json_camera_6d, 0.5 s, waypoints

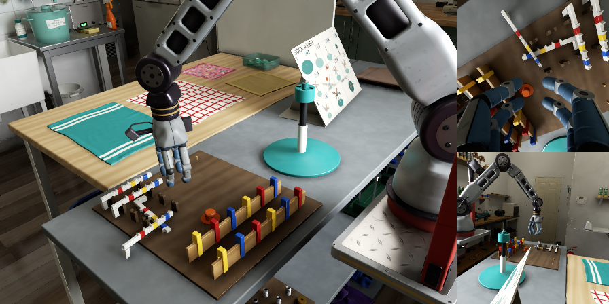R -124 51 920, 6 86 50, -37 -45 81, 30, tips 18 -23 147, 18 23 147, -18 23 147, -18 -22 146. Base. Camera 1499, -4 -87 -49
{"arm": {"position": [-0.124, 0.051, 0.920], "rotation": [-0.929, 0.231, -0.290, -0.366, -0.452, 0.814], "gripper": 0.030, "thumb": [0.018, -0.023, 0.147], "index": [0.018, 0.023, 0.147], "middle": [-0.018, 0.023, 0.147], "ring": [-0.018, -0.022, 0.146]}, "base": [0.000, 0.000, 0.000]}

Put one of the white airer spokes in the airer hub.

{"arm": {"position": [-0.223, 0.163, 0.879], "rotation": [-0.586, 0.440, -0.680, -0.808, -0.264, 0.526], "gripper": 0.030, "thumb": [0.018, -0.023, 0.147], "index": [0.018, 0.022, 0.147], "middle": [-0.018, 0.021, 0.147], "ring": [-0.018, -0.022, 0.146]}, "base": [0.000, 0.000, 0.000]}
